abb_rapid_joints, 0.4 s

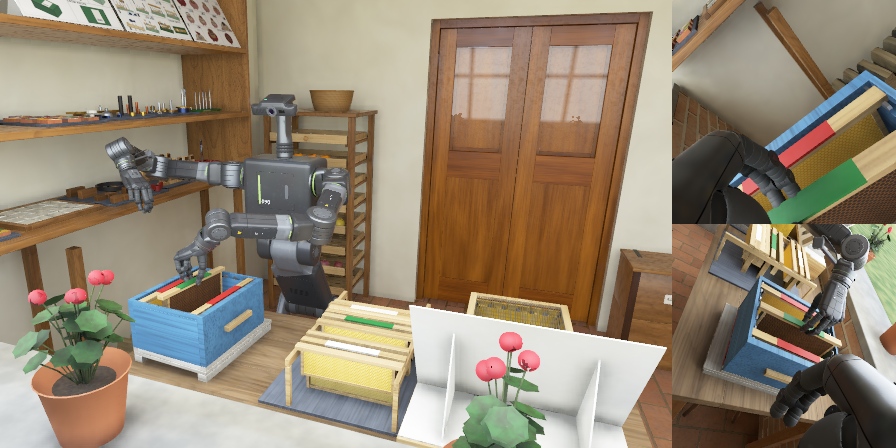R joints 96 83 -74 103 123 -85 -45, 359 -363 371, 0 0 -100, 34 94 0, 28, tips 15 25 124, 23 67 126, 7 68 125, -10 40 66, -21 39 59. L joints 77 16 -72 66 101 -69 -48, 527 -31 224, 1 -6 -100, 2 100 -6, 16, tips 15 -30 124, 24 -61 125, 6 -61 125, -10 -43 56, -22 -42 51. Torso joints 383. Base. Camera 1606 874 785, -89 -37 -27, -38 92 1
T_ROB_R: MoveAbsJ [96.4,83.5,-74.3,103.2,123.1,-85.5,-45.0], vmax, fine, tool0;
T_ROB_R: g_MoveTo 27.6;
T_ROB_R: Set_thumb [15.2,25.3,124.3];
T_ROB_R: Set_index [23.3,67.5,125.7];
T_ROB_R: Set_middle [6.8,68.2,125.3];
T_ROB_R: Set_ring [-10.0,40.3,66.3];
T_ROB_R: Set_little [-21.1,39.5,59.2];
T_ROB_L: MoveAbsJ [77.0,15.9,-71.9,66.5,101.0,-68.7,-47.5], vmax, fine, tool0;
T_ROB_L: g_MoveTo 16.1;
T_ROB_L: Set_thumb [15.2,-29.8,124.2];
T_ROB_L: Set_index [24.4,-60.6,125.3];
T_ROB_L: Set_middle [6.3,-61.2,125.0];
T_ROB_L: Set_ring [-10.4,-43.2,55.9];
T_ROB_L: Set_little [-22.0,-41.9,51.1];
Set_torso [383.2];
Set_base [0.0,0.0,0.0];

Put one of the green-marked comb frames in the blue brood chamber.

T_ROB_R: g_MoveTo 27.4;
T_ROB_R: Set_thumb [15.1,25.4,124.3];
T_ROB_R: Set_index [23.3,67.4,125.6];
T_ROB_R: Set_middle [6.8,68.0,125.3];
T_ROB_R: Set_ring [-10.1,40.2,65.9];
T_ROB_R: Set_little [-21.7,39.5,58.7];
T_ROB_L: MoveAbsJ [76.8,14.8,-72.3,64.4,101.0,-69.4,-47.4], vmax, fine, tool0;
T_ROB_L: g_MoveTo 1.5;
T_ROB_L: Set_thumb [19.5,-57.9,113.2];
T_ROB_L: Set_index [21.7,-46.3,120.3];
T_ROB_L: Set_middle [5.3,-49.0,119.3];
T_ROB_L: Set_ring [-10.7,-42.8,55.4];
T_ROB_L: Set_little [-21.4,-41.4,51.4];
Set_base [-0.1,0.0,0.0];
